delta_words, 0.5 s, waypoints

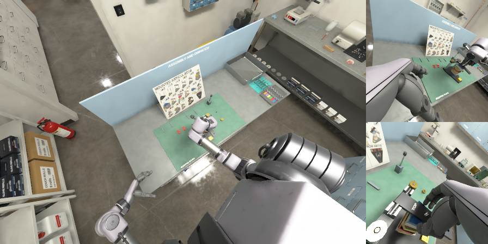R 174 812 335, 1 100 1, 81 -2 58, 43, tips 15 17 124, 23 75 126, 5 75 126, -12 42 59, -27 39 53. L -165 718 -37, 82 55 16, 32 -21 -92, 96, tips 15 12 123, 26 -105 124, 5 -106 125, -16 -106 122, -40 -102 103. Base. Head -48 66. Camera 962, 0 91 41, 100 0 0

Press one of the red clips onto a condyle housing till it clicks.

R right 0 tipaway 0 close 1t500501500i500501500m500501500r500499507l500499506 L right 0i500500500m500500500 B500500500
